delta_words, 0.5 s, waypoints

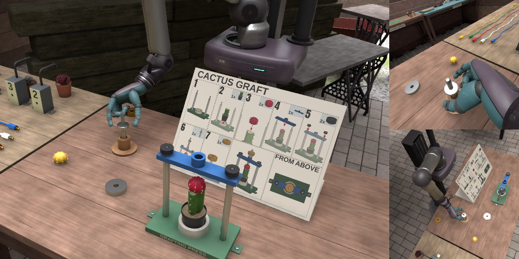R -185 564 937, 5 70 -72, -100 0 -8, 38, tips 15 10 124, 15 83 125, 6 43 74, -10 40 66, -21 39 59. Base. Camera 1479, 3 52 85, 100 -5 0

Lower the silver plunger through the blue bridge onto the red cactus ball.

R down 4 near 2 tipright 1 close 17t500512500i500488500m500500500r500500500l501499499 B500500500
